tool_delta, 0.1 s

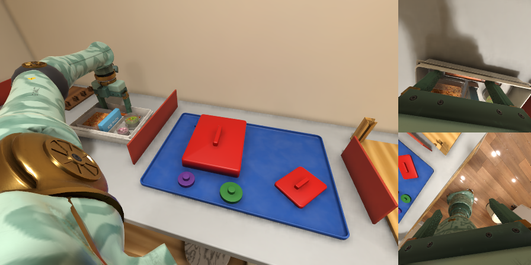R 322 167 -23, 0 100 0, 62 0 -78, 110. L -330 427 651, 1 100 0, 97 -1 -24, 99. Base. Head 52 40. Camera 460, 0 65 76, 100 0 0

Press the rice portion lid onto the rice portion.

R500501500 L499501460500500500500 B500500500
